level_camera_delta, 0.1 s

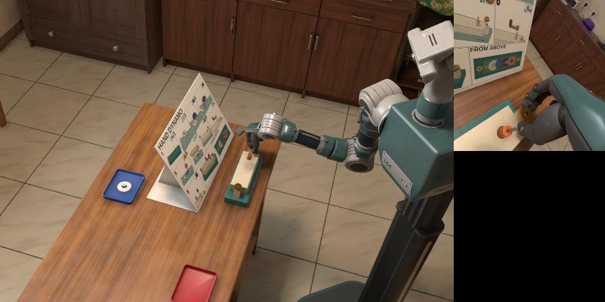R 175 1390 1437, -1 100 1, -22 -1 98, 23, tips 15 28 124, 24 65 126, 6 67 125, -10 40 66, -21 39 59. Base. Camera 1481, 4 70 71, 100 -6 0

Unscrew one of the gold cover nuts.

R500501500500499500482t500505500i500496500m500497500r500500500l500500501 B500500500
